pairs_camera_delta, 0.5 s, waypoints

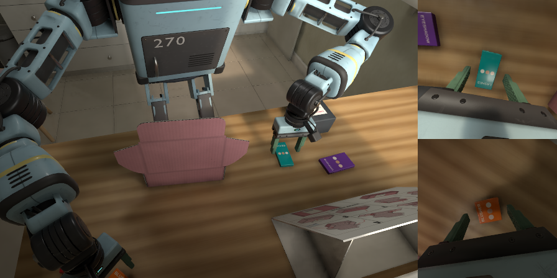R -213 320 564, 15 72 68, -56 62 -55, 84. L 250 32 826, -3 71 71, -99 7 -11, 73. Base. Camera 683, 3 -64 -77

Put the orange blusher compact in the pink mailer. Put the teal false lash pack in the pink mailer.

R: position x=-1 y=+18 z=+16 rotation rx=-0.4 ry=-0.2 rz=-0.5 grip=-38 | L: position x=-1 y=+14 z=+17 rotation rx=-0.5 ry=+0.5 rz=+0.2 grip=-36 | base forward=+0 left=+0 turn_left=+0.0
